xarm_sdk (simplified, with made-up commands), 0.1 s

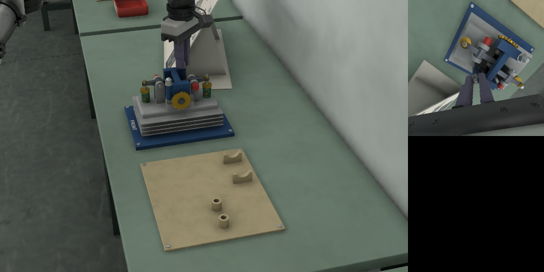R 819 185 1005, 0 0 -100, -91 -41 0, 13. Base. Camera 82 -1001 1695, 47 69 -55, 83 -56 -1
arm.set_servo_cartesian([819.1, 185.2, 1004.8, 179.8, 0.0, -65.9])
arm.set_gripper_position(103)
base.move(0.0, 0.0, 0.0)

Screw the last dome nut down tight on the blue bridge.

arm.set_servo_cartesian([819.1, 185.1, 1004.7, 179.8, 0.0, -94.5])
arm.set_gripper_position(3)
